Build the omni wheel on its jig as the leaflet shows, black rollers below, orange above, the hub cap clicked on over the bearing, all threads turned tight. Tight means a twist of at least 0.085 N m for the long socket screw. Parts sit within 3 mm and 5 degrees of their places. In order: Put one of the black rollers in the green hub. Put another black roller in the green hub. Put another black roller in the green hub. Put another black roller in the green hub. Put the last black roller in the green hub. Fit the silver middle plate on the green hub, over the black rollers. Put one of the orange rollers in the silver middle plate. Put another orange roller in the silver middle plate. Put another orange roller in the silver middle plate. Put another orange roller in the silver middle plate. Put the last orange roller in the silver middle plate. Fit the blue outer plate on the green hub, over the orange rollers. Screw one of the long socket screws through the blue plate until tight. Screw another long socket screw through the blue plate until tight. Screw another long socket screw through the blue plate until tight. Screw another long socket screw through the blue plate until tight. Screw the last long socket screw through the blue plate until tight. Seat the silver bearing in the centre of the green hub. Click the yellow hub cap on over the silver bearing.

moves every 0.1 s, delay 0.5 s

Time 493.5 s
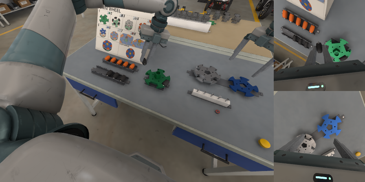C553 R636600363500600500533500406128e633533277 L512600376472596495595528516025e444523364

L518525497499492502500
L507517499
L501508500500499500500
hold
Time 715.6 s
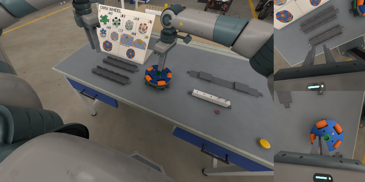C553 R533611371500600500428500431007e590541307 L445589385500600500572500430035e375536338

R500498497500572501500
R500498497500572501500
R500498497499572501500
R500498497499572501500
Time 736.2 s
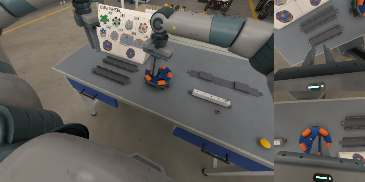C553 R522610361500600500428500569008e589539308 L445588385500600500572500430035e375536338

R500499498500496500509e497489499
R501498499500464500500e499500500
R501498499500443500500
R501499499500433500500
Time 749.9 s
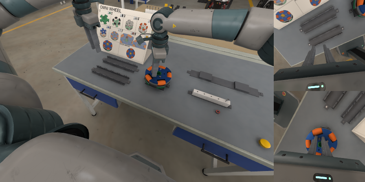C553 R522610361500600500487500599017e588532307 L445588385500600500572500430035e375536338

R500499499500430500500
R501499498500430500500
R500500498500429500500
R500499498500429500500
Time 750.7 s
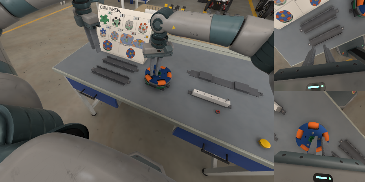C553 R522611361500600500402500478017e589538308 L445588385500600500572500430035e375536338

R501499498500430500500
R500499498500430500500
R500499498500430500500
R500499499500430500500
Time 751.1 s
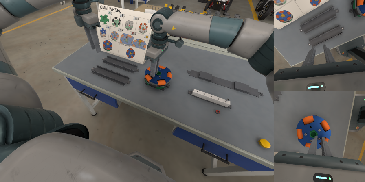C553 R522611361500600500451500413017e589540308 L445588385500600500572500430035e375536338

R500499499500429500500
R500499499500429500500
R501499499500430500500
R501500498500430500500
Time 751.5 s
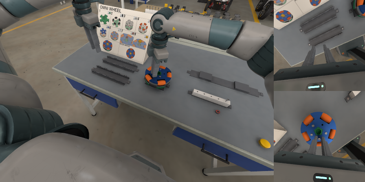C553 R522611361500600500531500405017e589542308 L445588385500600500572500430035e375536338

R501500498500430499500
R500499498500430499500
R500499499500430500500
R500499499500446500500
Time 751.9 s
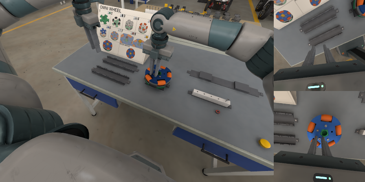C553 R522611361500600500591500459017e590543308 L445588385500600500572500430035e375536338

R500499499500468500483
hold
hold
hold
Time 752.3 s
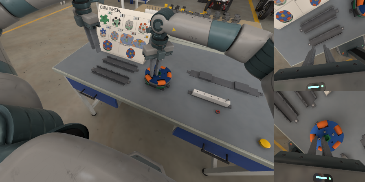C553 R522611361500600500592500540017e590544308 L445588385500600500572500430035e375536338

hold
hold
R500498499500524500500
R500498499500548500500
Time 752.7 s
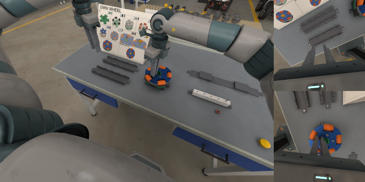C553 R522611361500600500570500571009e589545308 L445588385500600500572500430035e375536338

R500498499501566500500
R500498499501571500500
R500498499501572500500
R500498499500572501500
R500498499500572501500
R500498499501572500500
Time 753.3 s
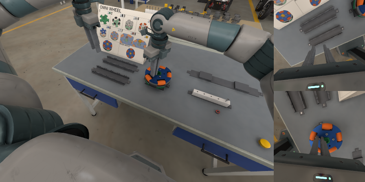C553 R522611361500600500584500554009e589545308 L445588385500600500572500430035e375536338

R500498499501572500500
R500498499501572500500e500494499
R500498499500572501500
R501498499501573501500
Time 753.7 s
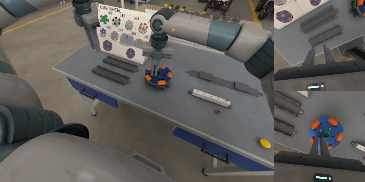C553 R522611361500600500596500473009e589544308 L445588385500600500572500430035e375536338

R501498499501573500500
R501498498501572500500
R501498498500572500500
R500498498500572500500
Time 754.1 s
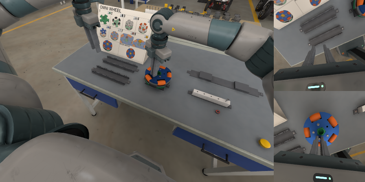C553 R522611361500600500543500410009e589543308 L445588385500600500572500430035e375536338

R500498498500572500500
R500498498500572500500
R500498498500572500500
R500498498500572500500
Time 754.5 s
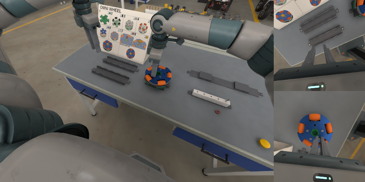C553 R522611361500600500460500409009e589541308 L445588385500600500572500430035e375536338

R500498498500572500500
R500498498500572500500e496491500
R500498498500573500500
R500498498500573500500
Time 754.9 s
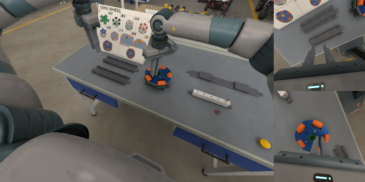C553 R522611361500600500405500470009e589539307 L445588385500600500572500430035e375536338

R500498498500572500500
R500498498500572500500
R500498498500571500500
R500498499500556500500
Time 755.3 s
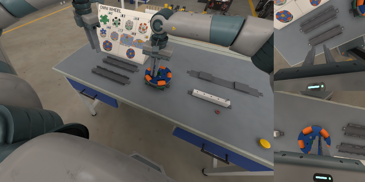C553 R522611361500600500415500552009e589537307 L445588385500600500572500430035e375536338

R500497499500532500510
R500498499500496500508
R501498498500463500500
R501499498500440500500
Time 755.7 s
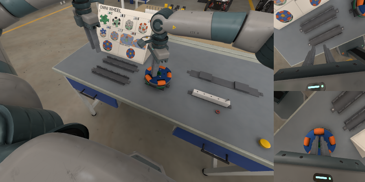C553 R522611361500600500484500599009e588533307 L445588385500600500572500430035e375536338

R501499499500431500500
R501499499500430500500
R501499499500430500500
R501500499500430500500
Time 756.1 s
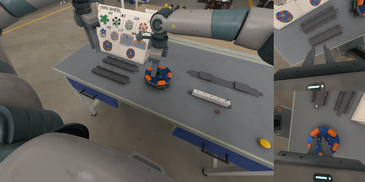C553 R522611361500600500529500596017e588531307 L445588385500600500572500430035e375536338

R501499499501430500500
R500499499501430500500
R500499498500429500500
R500499498500429500500
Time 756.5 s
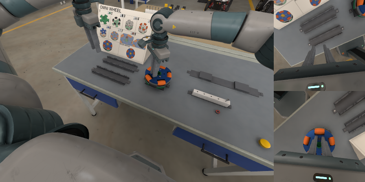C553 R522611361500600500457500590017e588534307 L445588385500600500572500430035e375536338

R500499498500430500500
R500499499500430500500
R501499499500430500500
R500499499500430500500
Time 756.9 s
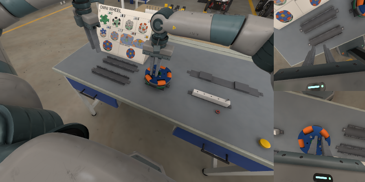C553 R522611361500600500404500529017e589537307 L445588385500600500572500430035e375536338

R500499498500430500500
R500499498500430500500
R501499498500430500500
R501499499500430500500
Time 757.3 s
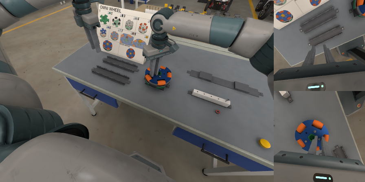C553 R522611361500600500414500449017e589540308 L445588385500600500572500430035e375536338

R501499499500429500500
R500499499500429500500
R500499499500430500500
R500499499500430500500
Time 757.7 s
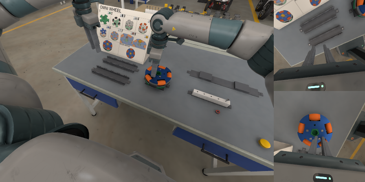C553 R522611361500600500480500402017e589541308 L445588385500600500572500430035e375536338

R500499498500430500500
R500499498500430500500
R500499498500430500500
R501499499500430500500
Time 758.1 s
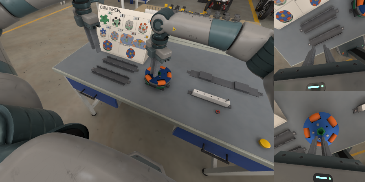C553 R522611361500600500559500419017e589543308 L445588385500600500572500430035e375536338

R501499499501430500500
R501499499501446500500
R500499499501468500483
hold
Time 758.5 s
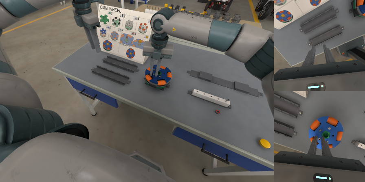C553 R522611361500600500599500489017e590544308 L445588385500600500572500430035e375536338

hold
hold
R500499499500524500500
R500499499500548500500
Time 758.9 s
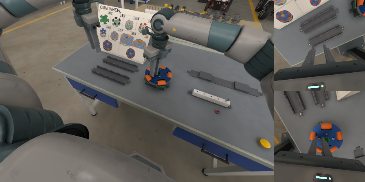C553 R522611361499600500578501563017e590545308 L445588385500600500572500430035e375536338

R500499499500566500500
R500499499500571500500
R500499499500572500500
R500499499500572500500
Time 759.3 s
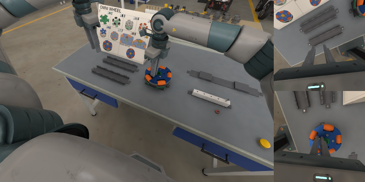C553 R522611361499600500570500571008e590545308 L445588385500600500572500430035e375536338

R500499499500572500500
R500499499500572500500
R500499499500572500500e498494500
R501498499501572500500
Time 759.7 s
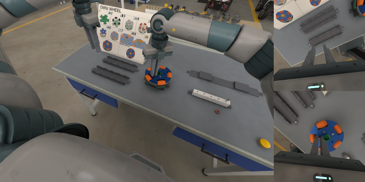C553 R522611361500600500599500515008e589545308 L445588385500600500572500430035e375536338

R501498499501573500500
R501498499501573500500
R501498499500572500500
R501498499500572500500
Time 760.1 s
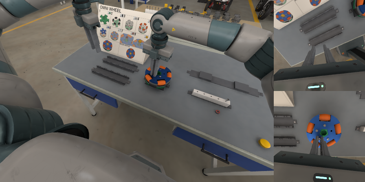C553 R522611361500600500576500435008e589544308 L445588385500600500572500430035e375536338

R500498498501572500500
R500498498501572500500
R500498498501572500500
R500498498500572500500
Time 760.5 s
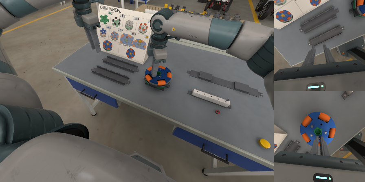C553 R522611361500600500501500400008e589541308 L445588385500600500572500430035e375536338

R500498498500572500500
R500498498500572500500
R500498498500572500500
R500498498500573500500
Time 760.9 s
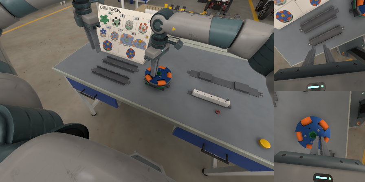C553 R522611361500600500425500433008e589540308 L445588385500600500572500430035e375536338

R500498498500573500500
R500498498500572500500
R500498498500572500500
R500498498500572500500
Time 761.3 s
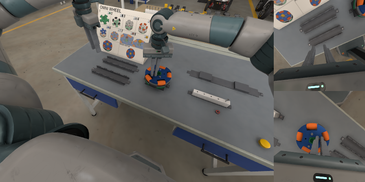C553 R522611361500600500401500512008e589538307 L445588385500600500572500430035e375536338

R500498499501572500500
R500498499501556500500e496492500
R500498499500532500510
R500498499500496500509
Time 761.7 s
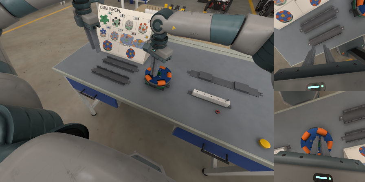C553 R522611361500600500444500583008e588536307 L445588385500600500572500430035e375536338

R500498499500464500500
R501499498500442500500
R502499498500432500500
R501499498500430500500
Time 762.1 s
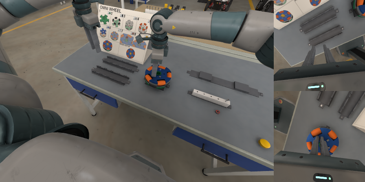C553 R522611361500600500523500597008e588533307 L445588385500600500572500430035e375536338

R501499499500429500500
R500499499500429500500
R500499499500429500500
R500499499500429500500
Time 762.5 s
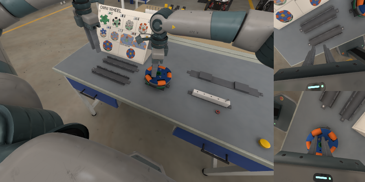C553 R522611361500600500498500600017e588534307 L445588385500600500572500430035e376536338

R501500499500429500500
R501499499500429500500
R501499498500429500500
R500499498500428500500
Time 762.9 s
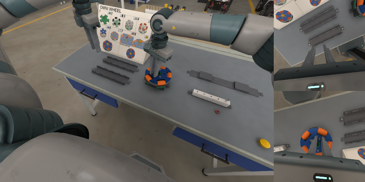C553 R522611361500600500425500566017e589537307 L445588385500600500572500430035e375536338

R500499498500428500500
R500499499500429500500
R500499499500429500500
R501499499500429500500
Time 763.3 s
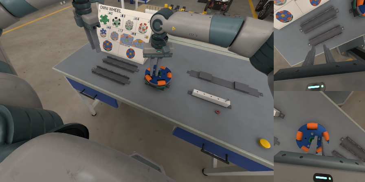C553 R522611361500600500401500488017e589539308 L445588385500600500572500430035e375536338

R501499499500429500500
R500499499500429500500
R500499498500429500500
R500499498500428500500
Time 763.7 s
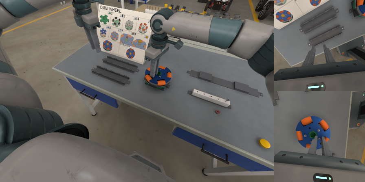C553 R522611361500600500443500418017e589541308 L445588385500600500572500430035e375536338

R500499498500429500500
R501499498500429500500
R501499499500443500500
R501499499500465499483
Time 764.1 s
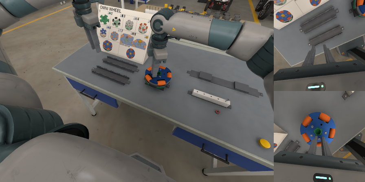C553 R522611361500600500523500403017e589542308 L445588385500600500572500430035e375536338

R500499499
hold
R500499499500500500500
hold
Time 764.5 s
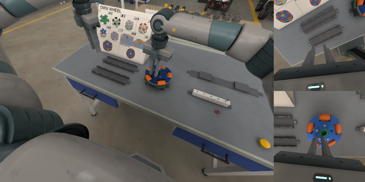C553 R522611361500600500588501453017e590544308 L445588385500600500572500430035e375536338

hold
R500499499500524500500
R500499499500548500500
R500499499500566500500
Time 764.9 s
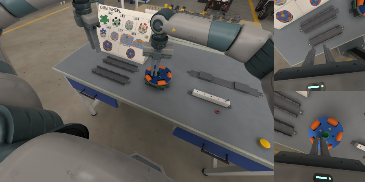C553 R522611361500600500598500482008e589544308 L445588385500600500572500430035e375536338

R500499499501570500500
R500499499501571500500
R500499499501572500500
R500499499501572501500
R500499499501572501500
